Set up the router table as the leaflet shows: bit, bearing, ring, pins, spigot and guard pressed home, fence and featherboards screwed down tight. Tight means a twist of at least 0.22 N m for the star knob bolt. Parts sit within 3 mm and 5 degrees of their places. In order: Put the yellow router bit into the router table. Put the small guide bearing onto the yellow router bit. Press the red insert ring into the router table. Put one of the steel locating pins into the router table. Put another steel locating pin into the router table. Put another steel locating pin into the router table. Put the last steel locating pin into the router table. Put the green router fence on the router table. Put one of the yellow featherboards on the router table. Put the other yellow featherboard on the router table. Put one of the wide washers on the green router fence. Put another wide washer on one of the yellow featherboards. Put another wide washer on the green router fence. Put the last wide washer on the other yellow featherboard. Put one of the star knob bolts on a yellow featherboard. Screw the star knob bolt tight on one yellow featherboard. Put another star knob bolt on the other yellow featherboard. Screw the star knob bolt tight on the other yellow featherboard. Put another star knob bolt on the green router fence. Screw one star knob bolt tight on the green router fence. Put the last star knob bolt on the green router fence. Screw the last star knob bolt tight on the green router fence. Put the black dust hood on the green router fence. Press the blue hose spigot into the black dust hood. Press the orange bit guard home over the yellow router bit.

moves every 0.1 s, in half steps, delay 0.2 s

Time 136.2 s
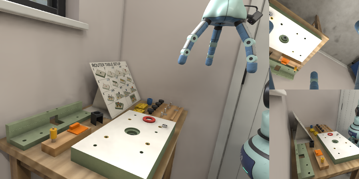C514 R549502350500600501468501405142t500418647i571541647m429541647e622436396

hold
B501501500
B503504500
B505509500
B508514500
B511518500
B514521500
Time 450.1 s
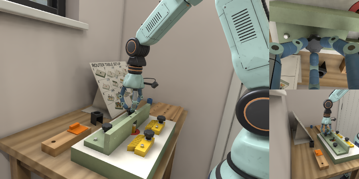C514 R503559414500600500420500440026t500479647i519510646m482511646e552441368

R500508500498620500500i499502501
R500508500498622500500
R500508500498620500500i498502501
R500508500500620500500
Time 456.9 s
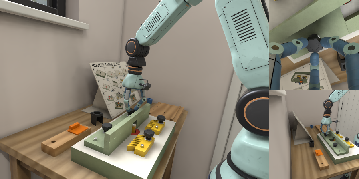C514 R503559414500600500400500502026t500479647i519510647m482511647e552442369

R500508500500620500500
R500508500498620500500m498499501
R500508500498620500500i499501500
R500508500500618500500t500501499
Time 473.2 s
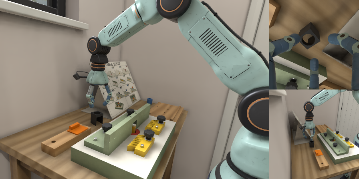C514 R463562424501600500534500594056t500464647i531518647m469518646e528461381

hold
hold
R502512500500492500500
R504524500500482500500
R502536498500482500500
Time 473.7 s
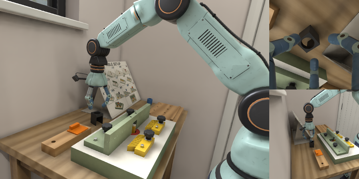C514 R462563424500600500533500594056t500464647i531518647m469518646e527462381

R502542498500486500500
R502534498
R500520500
R500510500
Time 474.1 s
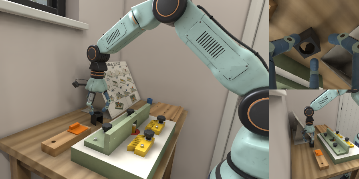C514 R463571424500600500522500598056t500464647i531518647m469518646e525465382

hold
hold
Rt500510500i492495500m508495501
Rt500511500i492495503m510494501
Ri492495502
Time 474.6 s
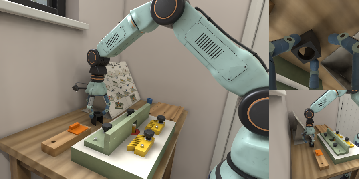C514 R463573424500600500521500598056t500464647i531518647m469518646e525466383

Rt500506499i490495501m507495499
Rt500509498i488493498m510492497
Rt500512497i488493498m513488495
Rt500514495m515485493
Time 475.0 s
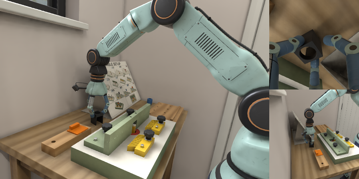C514 R463573424500600500521500598040t500472648i522513649m475516648e525466383

Rt500516494m514482492
Rt500517493i494497498m513480492
hold
hold
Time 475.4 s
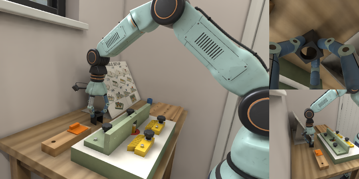C514 R463573424500600500521500598031t500473648i513508648m477517648e525466383

R500490500
R504478498
R513460489500496500500
R526446478498494502500
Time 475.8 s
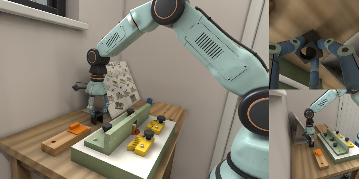C514 R463573424500600500521500598030t500474647i512507648m475516648e525466383

R543440460496490504500
R556444449494484502500
R566452443492480503500
R568460440492478505500
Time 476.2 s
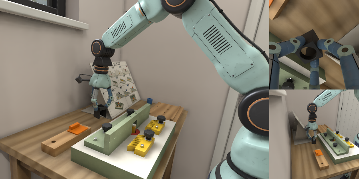C514 R468562419498600499517501599030t500474647i512507648m475516648e532456378

R569466438492478505500
R571472436492478503500
R566484443492482501500
R554496452494488500500
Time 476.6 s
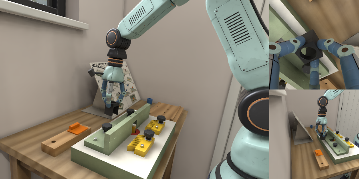C514 R483553405495600494501506600030t500474647i512507648m475516648e547444368

R534512469
R515520487498498498500
R504514498
R500506500
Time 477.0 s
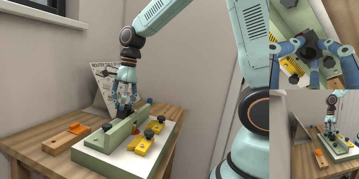C514 R494552395494599490491510599030t500474647i512507648m475516648e556439362

hold
hold
hold
R504502496
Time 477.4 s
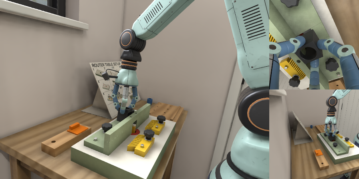C514 R495554394495599489491510599030t500474647i512507648m475516648e555439363

R506504494500498500500
R506504494
R506506494502498500500
R506508496
R502510498
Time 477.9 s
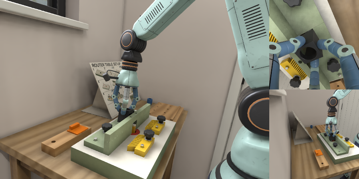C514 R496555393495599489490511599030t500474647i512507648m475516648e556439362

R502510500
R502504502
R502502502504500498500
R500502498512500495500
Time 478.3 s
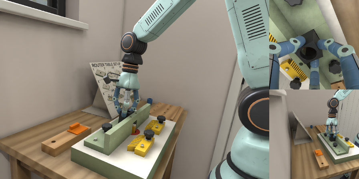C514 R496557393495599490489510599030t500474647i512508648m475516648e555439362

R497504492515500493500
R497504490513500493500
R498506494508500495500
R498508496
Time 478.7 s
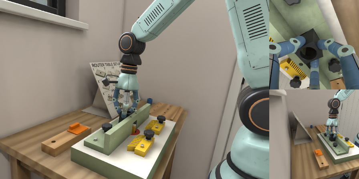C514 R496557393499600497490503599030t500474647i512508648m475516648e555439361

R498510498502500500500
R500512500
R500512500
R500510500
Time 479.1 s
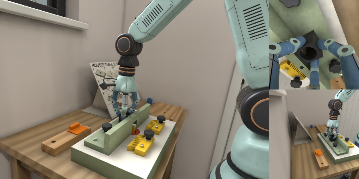C514 R496559392501600501490499599030t500474647i512508648m475516648e554439361

R500508500
R500506500
R500504500
hold
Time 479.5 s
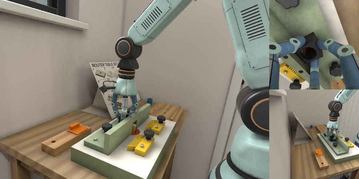C514 R496561392501600501490499599030t500474647i512508648m475516648e553440362

hold
Rt500501499i499499499m502498499
Rt500501500i499500500m501500500
Rt500498500i502501500m498501500
Rt500497500i504502500m497501500
Rt500491499i515508499m492503499
R500502500t500487499i519510499m490504498
Rt500493499i515508499m495501498
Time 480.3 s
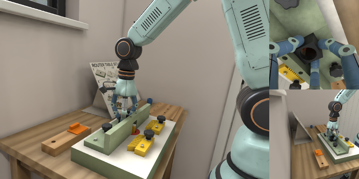C514 R496562392501600501490499599037t500470647i514509648m472518648e552440362

Rt500501500m498499499
R502496500t500504500m500498500
R502488500i501500500
R502470502m499498500
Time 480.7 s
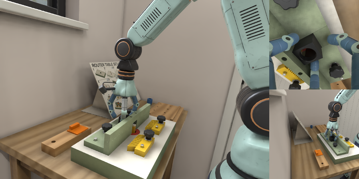C514 R496562392501600501489499599057t500463647i530518647m468520646e552440362

R503448510m499498500
R511442531500502500500m501499500
R521452563500506500500
R527468586500508500500
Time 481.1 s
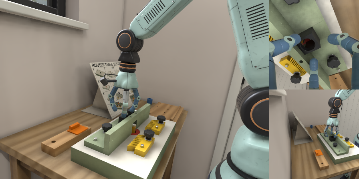C514 R496553394500600501490499599056t500465647i531518647m468518646e556438360

R530488598500508500500
R532502600500510500500
R532508600500510500500
R532510600502512498500
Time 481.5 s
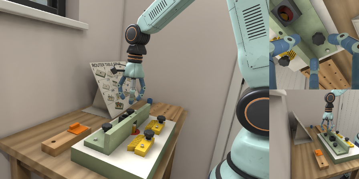C514 R503548413500600500496500600055t500465647i531518647m469517646e558438363

R532512598502512498500
R532512598502512500500
R532512598502512500500
R532512600502514500500
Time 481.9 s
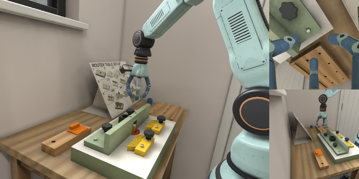C514 R510550434500600499505501600055t500465647i531518647m469517646e554442373

R532510598502514500500
R532510600502514500500
R532512598502514500500
R532512598502512500500
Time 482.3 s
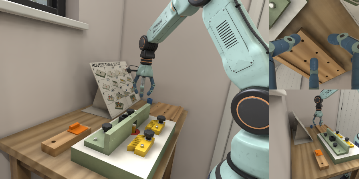C514 R517552456500600499515501599055t500465647i531518647m469517646e552448386

R530510598502512500500
R532510598502512500500
R532512598502512500500
R532514598502510500500
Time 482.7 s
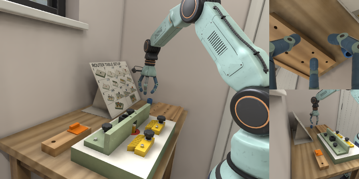C514 R524554478500600500525500597055t500465647i531518647m469517646e552457401

R532518596500510500500
R529528588500508500500
R524538574502506500500
R516540553502504500500
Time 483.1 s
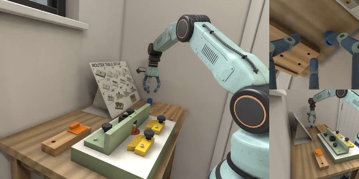C514 R531558499500600499532501595055t500465647i531518647m469517646e554472417

R508536527
R503524510
hold
R500502500
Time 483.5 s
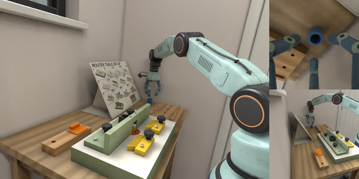C514 R535566509500600499535501594055t500465647i531518647m469517646e556487427

hold
hold
R498512502502502500500
R498524502
R500534502
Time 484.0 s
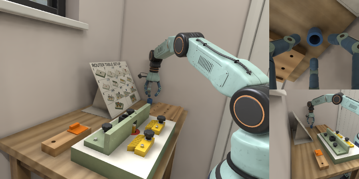C514 R535567509500600500535500594055t500465647i531518647m469517646e556487427

R500540500
R500532500
R500522500
hold
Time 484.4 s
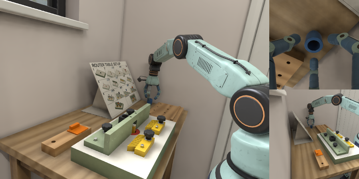C514 R534574509500600500535500594055t500465647i531518647m469517646e556489428

hold
R500500500
hold
Rt500505500i496498500m504498500
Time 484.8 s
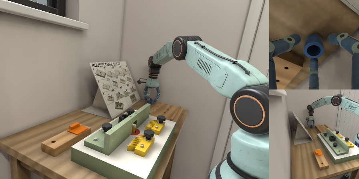C514 R534576509500600500535500594055t500465647i531518647m469517646e556490428

hold
Rt500505500i496498500m504498500
Rt500505500i496498500m504498500
Rt500505500i496498500m504498500
Rt500505500i496498500m504498500
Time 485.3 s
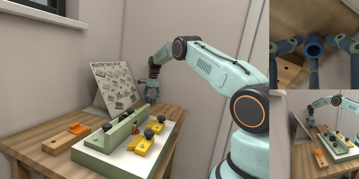C514 R535576509500600500535500594045t500470647i527516647m473515646e556490428

Rt500505500i496497500m504498500
Rt500505500i496497500m504498500
Rt500505500i496497500m504498500
Rt500501500i499500500m501499500
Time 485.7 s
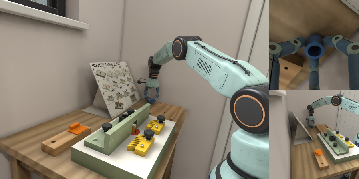C514 R534576509500600500535500594035t500476647i523513647m478513646e556490428

Rt500511495i487492494m513492494
Rt500520489i474485485m525485485
R500498500t500527484i467481476m533481476
R498484496m532482477
R495468486t500524486i468482477m532482478
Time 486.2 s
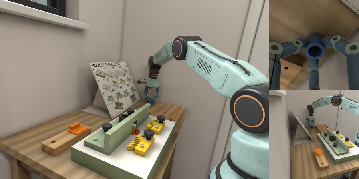C514 R535576509500600500535500594030t500479646i521512646m479512646e556490428

R489458461500498500500i468482478
R481452433500494500500t500524487
R473458414500492500500
R472466404498492500500
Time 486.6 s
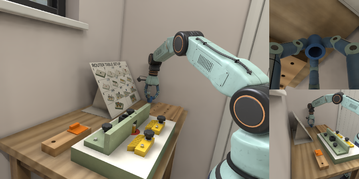C514 R533571505500600501535499594028t500480645i520512646m480512646e555483424

R472474404498490500500
R472478402498488500500
R470478400498488500500
R470478400498488500500
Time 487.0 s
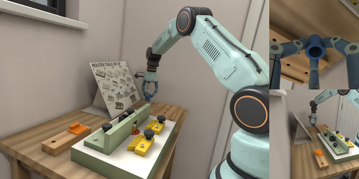C514 R527563485500600501528499596028t500480645i520512646m480512646e552465409

R470478402498488498500
R470478402498488498500
R470478402498486500500
R472478402498486500500
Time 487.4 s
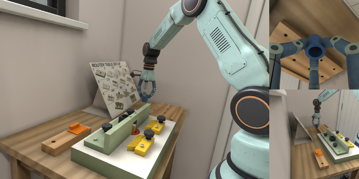C514 R521558463500600501519499598028t500480645i520512646m480512646e551453394

R472478402498486500500
R470478404498488500500
R470478402498488500500
R470478400498488500500
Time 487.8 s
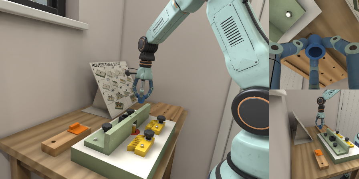C514 R514554442500600501509499600028t500480645i520512646m480512646e553444379

R470478402498488500500
R470478402498488500500
R470478402498490500500m533483478
R470482404498492500500
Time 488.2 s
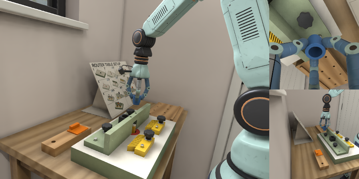C514 R507548417500600501498499600028t500480645i520512646m480512646e559438363

R473488410498492500500
R476494422498494500500
R482506447
R490516473
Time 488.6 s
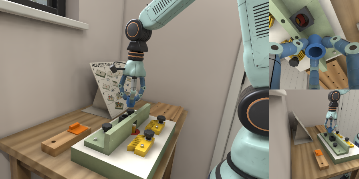C514 R502545399500600501492499600028t500480645i520512646m480512646e563436358

R495514490
R500504498498498500500
R500500500
hold
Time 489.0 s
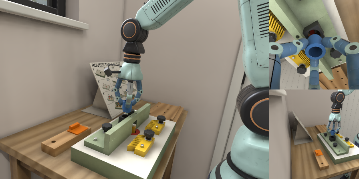C514 R499547391500600501491499600028t500480645i520512646m480512646e563436357

hold
R500504500
R500510500
R500512500
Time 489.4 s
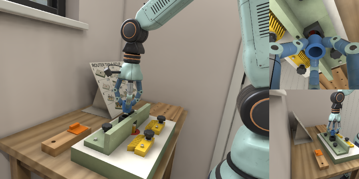C514 R499547391500600500490500600028t500480645i520512646m480512646e563436357

R500510500t500523488i467483477
R500510500
R500512498
R500512498
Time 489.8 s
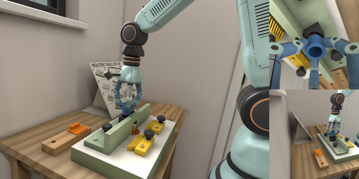C514 R499550391500600500490500600028t500480645i520512646m480512646e562436357

R500508500
R500506500
R500506500
R500508500
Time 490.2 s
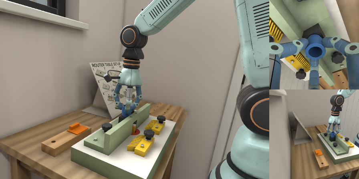C514 R499552391500600500490500600028t500480645i520512646m480512646e560437358

R500508500
R500508500
R500508500
R500508500
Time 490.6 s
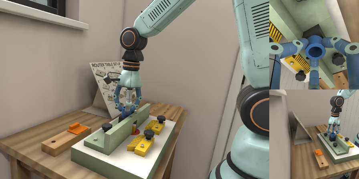C514 R499554391500600500490500600028t500480645i520512646m480512646e559437359

R500508500
R500510500
R500514500
R502516500
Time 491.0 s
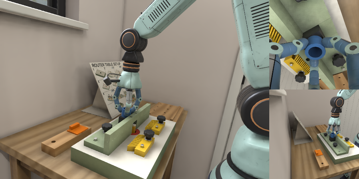C514 R499555391500600500490500600028t500480645i520512646m480512646e559437359

R502518500t500524486i469482479m531482479
R500522500
R500524500
R498500500500500500500
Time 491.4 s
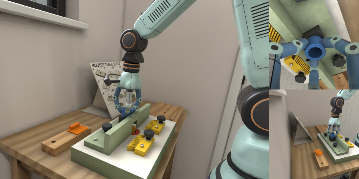C514 R499555391499600500490500600028t500480645i520512645m480511645e559437359

R500500500
hold
hold
hold
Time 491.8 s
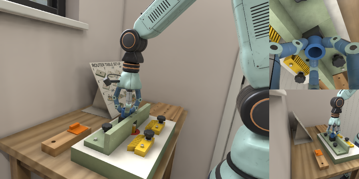C514 R499555391499600501490499600028t500480645i520512645m480511645e559437359

hold
R500500500
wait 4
R500502500t500513495i483490492m517490492
Rt500501500i499500500m501500500
R502504500t500498500i502501500m498501500
Rt500496500i503502500m497502500
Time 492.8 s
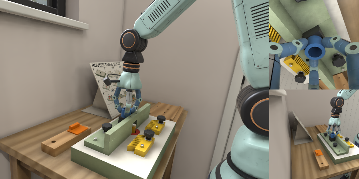C514 R499555391499600501490499600029t500479645i520512646m479511645e559437359

Rt500489500i509505500m491505500
Rt500481500i515508500m484509500
Rt500482501i512507500m482510501
Rt500483502i507504501m483509501
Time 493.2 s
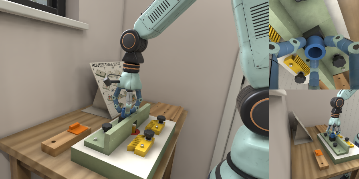C514 R499555391499600501490499600041t500474645i526515646m476515645e559437359

Rt500484502i501501500m485506501
Rt500484502m486503501
R508502495t500484502
R510500495t500485502m488501501
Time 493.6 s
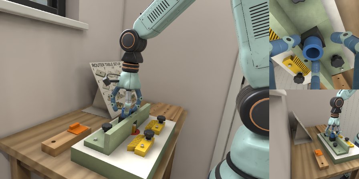C514 R498555391499600501490499600063t500464645i535520647m466524646e559437359

R510490495t500485502m488500501
R509478493t500490502m494497501
R497462492500494498500t500502501i496497500m503494500
R468448497500486500500t500519498i486492497m518489497
